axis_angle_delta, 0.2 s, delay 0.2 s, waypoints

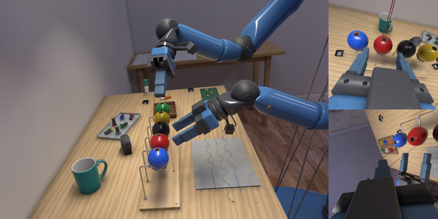R 664 200 322, 19 77 -61, -20 -58 -79, 0. L 626 210 191, 87 -6 -48, -7 -100 0, 68. Camera 641 879 591, 2 -90 -43, -99 3 -11

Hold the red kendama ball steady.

right position: -0.1 0.0 0.1; gripper: 0.0
left position: 0.0 0.0 0.0
